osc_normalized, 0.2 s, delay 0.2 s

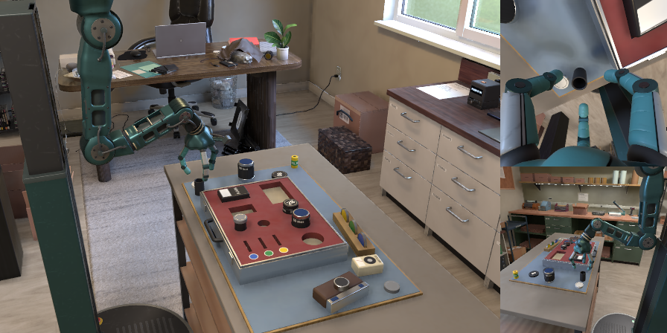R 341 54 102, 0 -1 -100, -86 -51 1, 74, tips 0 -45 152, 39 22 152, -39 23 152. Base. Camera 15 -1437 885, 28 85 -45, 95 -32 -1

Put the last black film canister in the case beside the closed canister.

[-0.005, 0.003, 0.000, 0.000, 0.000, 0.000, 0.00, 0.000, 0.000, 0.000, 0.000, 0.000, 0.000, 0.000, 0.000, 0.000, 0.000, 0.000, 0.000]
